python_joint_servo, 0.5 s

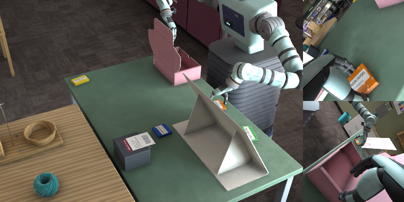R joints 77 75 -53 123 119 -62 -13, 457 -118 940, 20 6 -98, 0 100 7, 45, tips 13 11 104, 18 68 105, 4 68 106. L joints 10 63 6 121 -145 81 171, 465 360 812, 0 0 -100, -97 26 0, 53, tips 13 -5 104, 18 -71 105, 4 -70 105. Torso joints 162. Base. Camera 1421 1503 1901, -37 -71 -59, -88 47 0
right.servo_j([1.345, 1.310, -0.917, 2.148, 2.079, -1.088, -0.231])
right.gripper.move(0.045)
right.move_thumb(0.013, 0.011, 0.104)
right.move_index(0.018, 0.068, 0.105)
right.move_middle(0.004, 0.068, 0.106)
left.servo_j([0.168, 1.102, 0.100, 2.118, -2.539, 1.418, 2.983])
left.gripper.move(0.053)
left.move_thumb(0.013, -0.005, 0.104)
left.move_index(0.018, -0.071, 0.105)
left.move_middle(0.004, -0.070, 0.105)
torso.move(0.162)
base.move(0.000, 0.000, 0.000)

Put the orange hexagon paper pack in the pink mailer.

right.move_thumb(0.013, 0.010, 0.104)
right.move_middle(0.004, 0.068, 0.105)
left.gripper.move(0.035)
left.move_thumb(0.014, -0.031, 0.101)
left.move_index(0.017, -0.054, 0.103)
left.move_middle(0.004, -0.062, 0.104)
